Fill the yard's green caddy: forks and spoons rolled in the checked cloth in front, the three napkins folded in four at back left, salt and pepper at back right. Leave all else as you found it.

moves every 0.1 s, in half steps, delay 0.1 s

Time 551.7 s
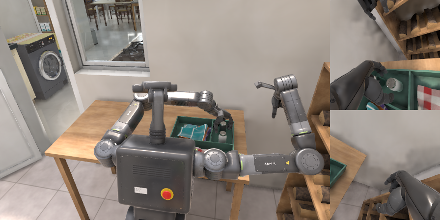C533 R623657483500600500545500589039t515509624i515584626m506543574r490541566l478539559e619661404 L564685492499600500408499460062t515492624i524414626m506414625r490460566l479461560e465641502

L423432517t500515500i500487500m500484500e433468516
L413446519500504500500t500511499i500492500
L408454522500506500500
L403462520500506500500i500497499
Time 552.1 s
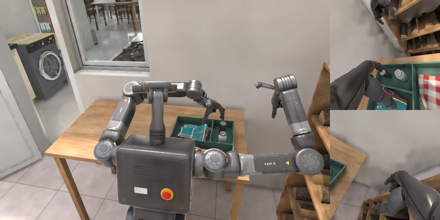C533 R623657483500600500545500589039t515509624i515584626m506543574r490541566l478539559e619661405 L548672496500600500407500463096t515510624i524398626m507396625r490460566l479461560e448633506

L401468520
L403474520500504500500
L406478522500506500500e414506509
L408482522e414508505
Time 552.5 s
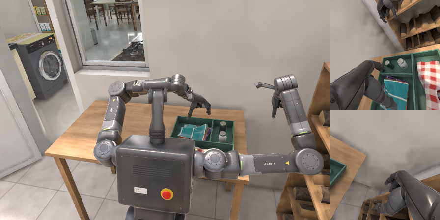C533 R623657483500600500545500589039t515509624i515584626m506543574r490541566l478539559e619661404 L532667500500600500406501466096t515510624i524396625m507396625r490460566l479461560e435634508

L409482520498504502500e418506499
L411486518498504502500
L411486520500504502500
L415488519500504500500
